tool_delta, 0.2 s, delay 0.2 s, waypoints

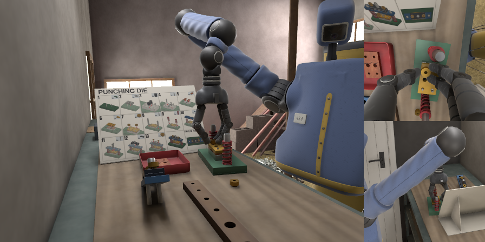R 97 189 831, 0 100 0, 98 0 21, 15, tips 0 -19 177, 15 19 179, -15 17 179. Camera 281, 0 15 99, 100 3 0

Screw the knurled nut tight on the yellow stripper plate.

R503501501500500590485t500524489i500480492m500486493
